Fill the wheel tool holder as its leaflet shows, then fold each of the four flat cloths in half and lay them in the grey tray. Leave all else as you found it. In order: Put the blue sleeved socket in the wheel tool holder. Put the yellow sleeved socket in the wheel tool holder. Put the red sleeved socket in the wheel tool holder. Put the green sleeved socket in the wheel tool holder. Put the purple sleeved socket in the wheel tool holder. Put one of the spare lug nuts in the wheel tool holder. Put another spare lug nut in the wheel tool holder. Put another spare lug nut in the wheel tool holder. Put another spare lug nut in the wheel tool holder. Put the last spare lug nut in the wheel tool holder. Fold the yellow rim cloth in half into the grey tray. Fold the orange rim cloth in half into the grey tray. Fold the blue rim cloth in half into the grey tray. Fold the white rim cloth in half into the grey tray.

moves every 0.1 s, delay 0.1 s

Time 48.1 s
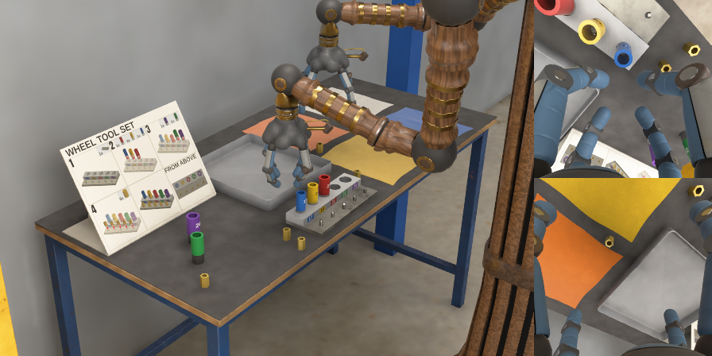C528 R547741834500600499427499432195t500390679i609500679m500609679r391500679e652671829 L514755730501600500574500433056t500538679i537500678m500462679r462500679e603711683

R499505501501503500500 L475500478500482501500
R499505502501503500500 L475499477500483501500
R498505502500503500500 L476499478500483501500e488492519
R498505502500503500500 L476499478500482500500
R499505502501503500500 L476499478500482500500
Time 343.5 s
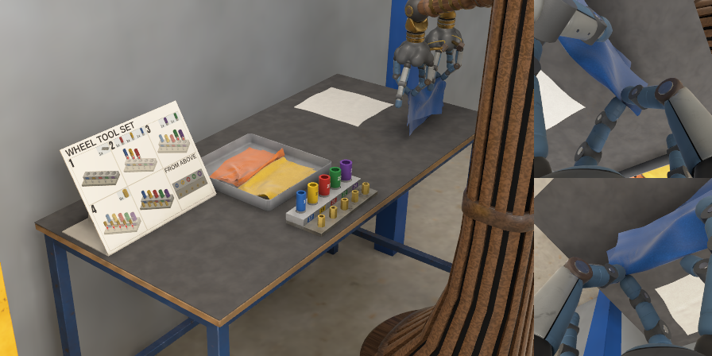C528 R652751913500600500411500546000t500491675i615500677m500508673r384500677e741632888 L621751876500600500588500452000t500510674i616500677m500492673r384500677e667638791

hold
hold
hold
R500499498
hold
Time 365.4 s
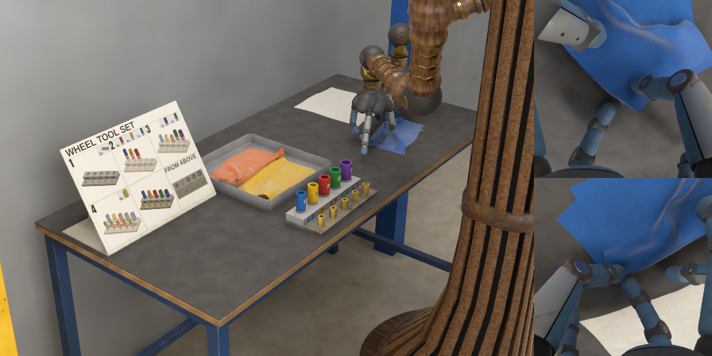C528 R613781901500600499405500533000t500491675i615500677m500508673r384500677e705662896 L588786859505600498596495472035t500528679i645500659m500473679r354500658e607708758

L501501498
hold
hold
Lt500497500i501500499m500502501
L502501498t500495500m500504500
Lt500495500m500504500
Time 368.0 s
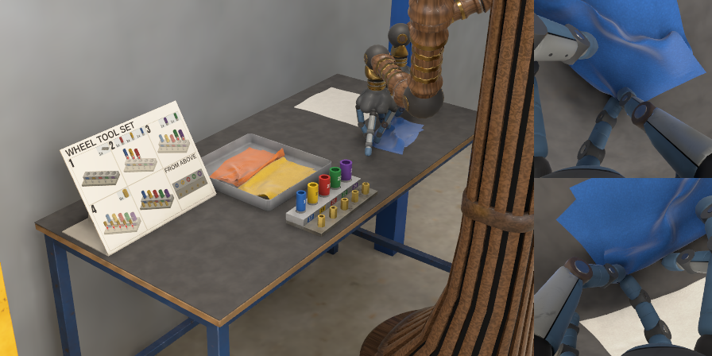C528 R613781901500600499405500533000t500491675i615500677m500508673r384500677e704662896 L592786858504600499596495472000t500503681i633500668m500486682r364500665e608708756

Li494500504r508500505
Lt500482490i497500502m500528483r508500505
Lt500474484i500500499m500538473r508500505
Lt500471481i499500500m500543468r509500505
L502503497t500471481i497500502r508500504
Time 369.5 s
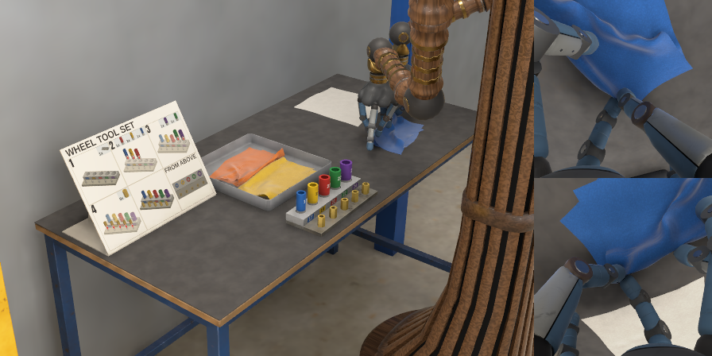C528 R613780901500600500406500533000t500491675i615500677m500508673r384500677e706661896 L592779857503600499595497469000t500502680i616500677m500487682r384500677e608709755

R504488496500502500500 L501489498500500501500
R505487496500502500500 L501490498500501501500
R505487496501502500500 L501490497500501501500e505498502
R504488496 L501490498
R503490496500501500500 L501491498
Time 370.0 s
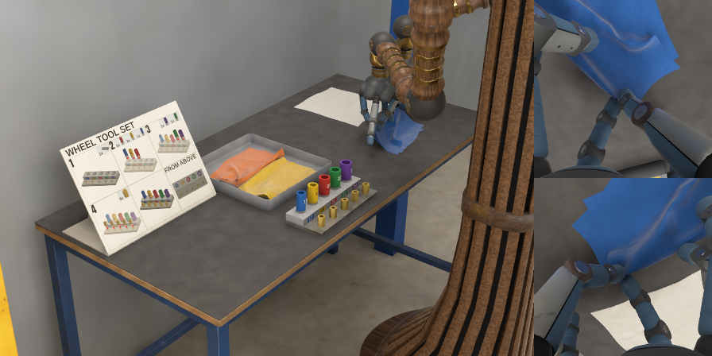C528 R616773899500600501407500537000t500491675i615500677m500508673r384500677e710659896 L593774856501600499595499468000t500502680i616500677m500487682r384500677e609709754

R503492497 L500494498500500501500
R502494497500501499500 L500496498
R501496498
hold
hold
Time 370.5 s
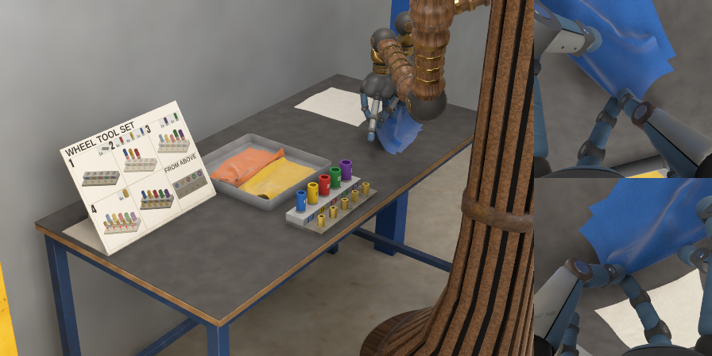C528 R617770899501600501407500538000t500491675i615500677m500508673r384500677e712657896 L593771856500600499595499468000t500502680i616500677m500487682r384500677e610709754

hold
R501494498e500495503 L500494498
R501488498 L500488498
R500483498 L500482498
R500478498 L500477498
R502472498 L500471498
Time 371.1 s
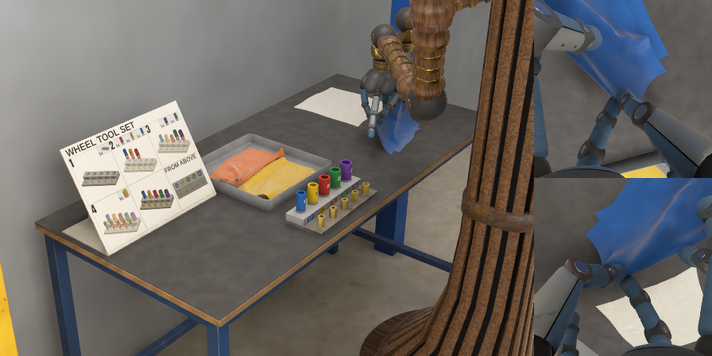C528 R617766898500600501407500538000t500491675i615500677m500508673r384500677e713655897 L593767856500600499595499468000t500502680i616500677m500487682r384500677e610709754

R502467497 L499467498
R499465497 L497465497m500542468
R496467496500501500500e501483507 L495466496
R491472494 L490472495
R487478493 L486477495e505495509
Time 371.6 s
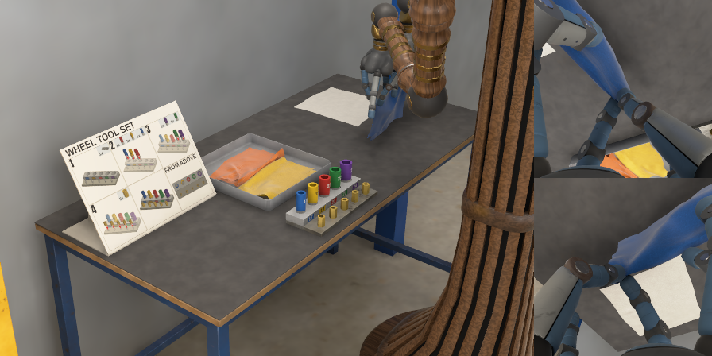C528 R617749898500600501408500538000t500491675i615500677m500508673r384500677e716646900 L592749855500600500595500468000t500502680i616500677m500487682r384500677e610708756

R482482492 L482481494500500500500e517492511
R477486490500501500500 L476485491e523490512
R472491488 L471490489e518491511
R469496486500501500500 L468496487e506494508
R467498486 L466499488e498497506
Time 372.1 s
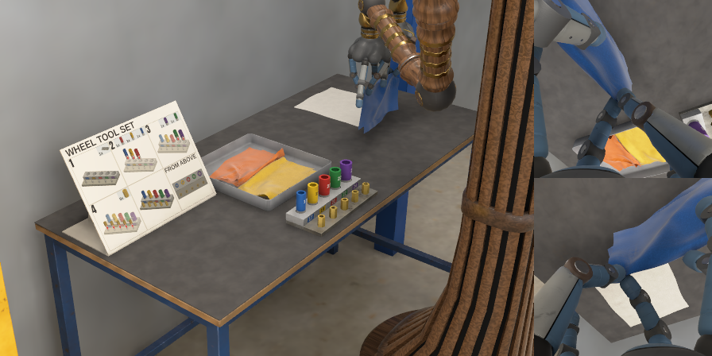C528 R606740893500600501408500539000t500491675i615500677m500508673r384500677e706645904 L580740852501600500595499468000t500502680i616500677m500487682r384500677e617705761

R468499486500501500500 L466500488e495498507
R468499487 L467499488e495497508
R469499487500501501500 L467499488e493497507
R469498487500501501500 L467499489
R469498487 L467499488
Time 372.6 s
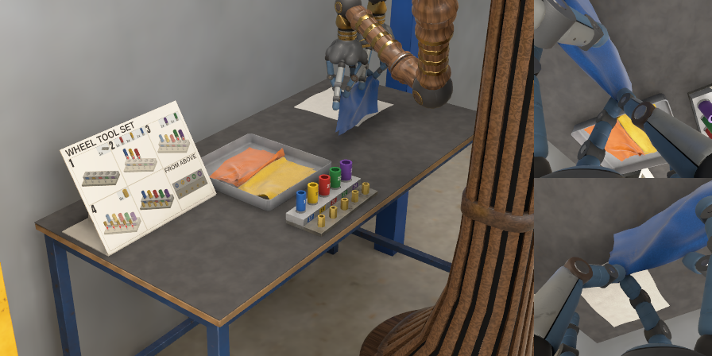C528 R588740886500600500409500541000t500491675i615500677m500508673r384500677e688650906 L561740846501600500595499468000t500502680i616500677m500487682r384500677e615704763

R468499486500501500500 L467499488
R468499487e466504500 L467499488500499501500
R468499487500501501500e468502500 L467499488
R468499487 L467499488
R469499487501501501500 L467499488
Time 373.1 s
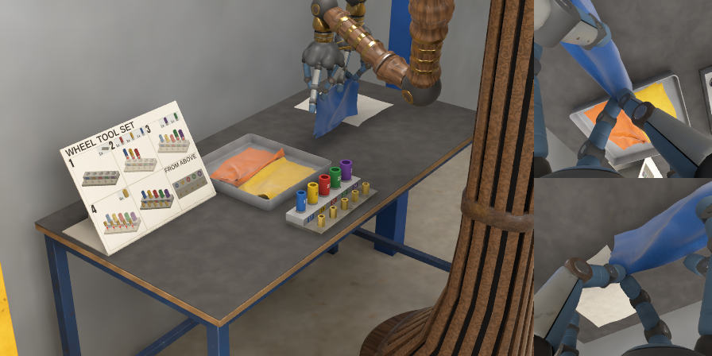C528 R572740880501600500410501543000t500491675i615500677m500508673r384500677e669653906 L545740840501600500595499469000t500502680i616500677m500487682r384500677e607704765

R469498487 L467499488
R469499486500501500500 L467499488
R468499486 L467499488
R468499487500501501500e467500493 L467499488
R469498487e468498493 L468499488
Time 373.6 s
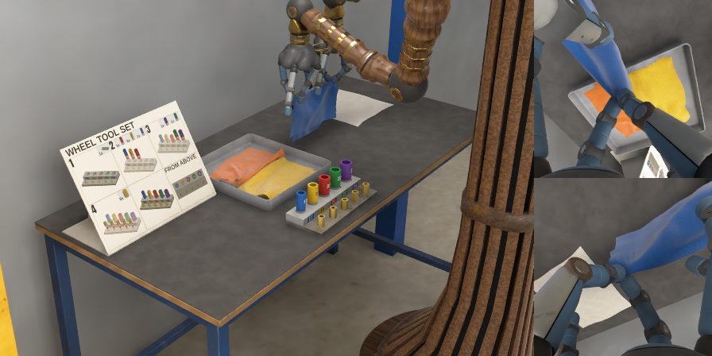C528 R553740873501600500410501545000t500491675i615500677m500508673r384500677e651655903 L524739834500600499595499469000t500502680i616500677m500487682r384500677e599702769

R469498487e467499491 L468499488501499500500
R468499487e467500490 L467499488
R468499487 L467499488
R469499486 L467499488
R469499486 L468499487e481490510
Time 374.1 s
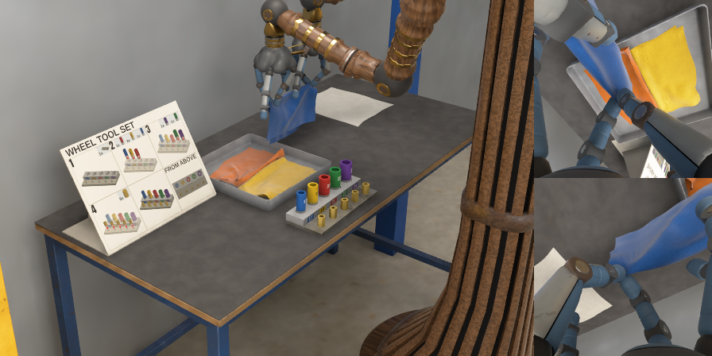C528 R535740866500600500411500545000t500491675i615500677m500508673r384500677e633654898 L506739828501600500595499470000t500502680i616500677m500487682r384500677e589699773

R469500486 L468500487500500501500
R469500486 L468500487
R470500485e468496483 L468501485
R470500484e468495482 L469500485
R470501485e468496480 L469501485
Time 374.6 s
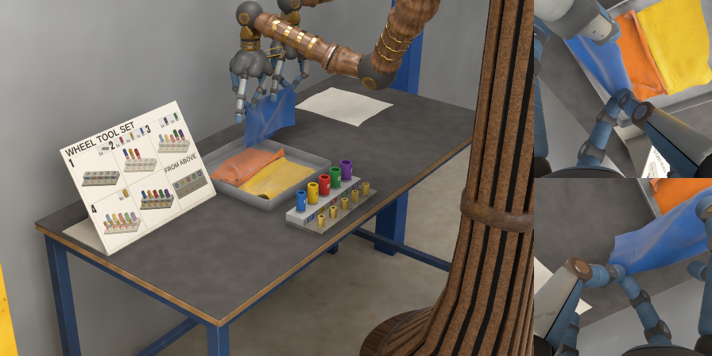C528 R517740859500600499411501545000t500491675i615500677m500508673r384500677e616653890 L487740821501600500595499470000t500502680i616500677m500487682r384500677e578695776

R470501485 L469502485500499501500
R469501485 L469501484
R470502485 L469501484
R470501485 L469501485
R472501486 L471501486
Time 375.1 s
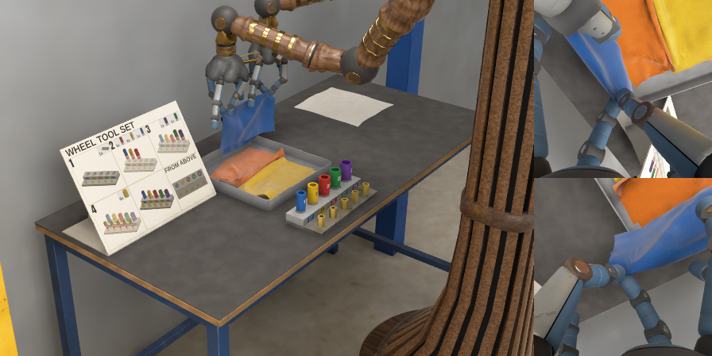C528 R500741851500600499411501545000t500491675i615500677m500508673r384500677e599652877 L470741813501600500596499471000t500502680i616500677m500487682r384500677e566691777

R476501487 L475501487
R482500490e479494479 L481500490
R488499493 L487500493
R493499496 L492499495
R497499498
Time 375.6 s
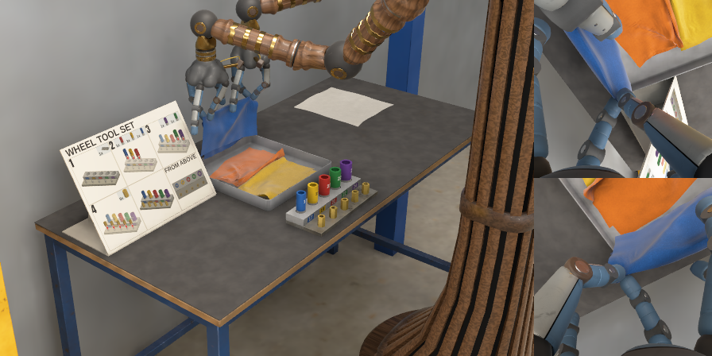C528 R487742845500600500411500545000t500491675i615500677m500508673r384500677e588649866 L456742807501600500596499471000t500502680i616500677m500487682r384500677e556687777

hold
hold
hold
hold
hold
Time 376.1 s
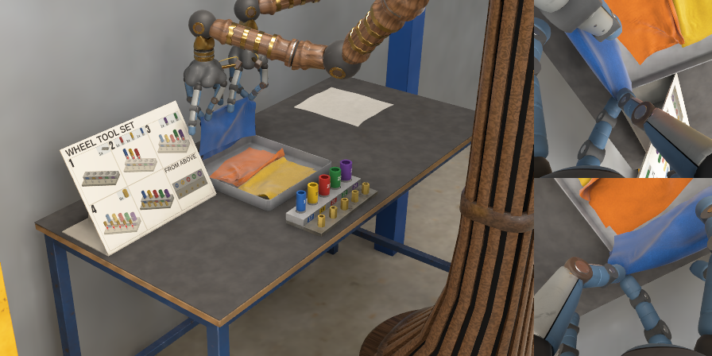C528 R486742845500600500411500545000t500491675i615500677m500508673r384500677e587649865 L455742806500600500596500471000t500502680i616500677m500487682r384500677e555687776

R502499501 L502499500
R503499501 L503499501
hold
hold
L501499499
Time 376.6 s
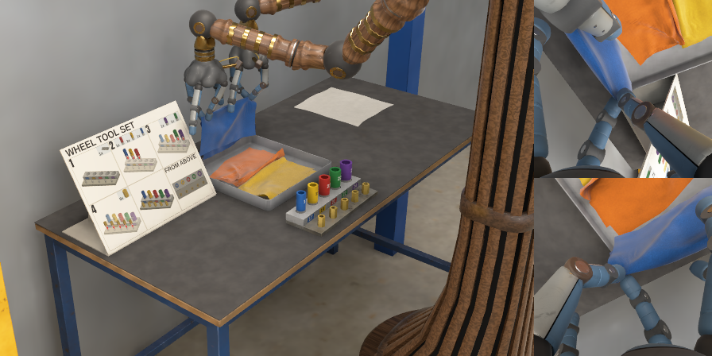C528 R486742845500600500411500545000t500491675i615500677m500508673r384500677e587649865 L456742807500600500596500471000t500502680i616500677m500487682r384500677e555687776

hold
hold
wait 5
R502501499 L502501499
R504503497 L504503497
R506505495 L506505495
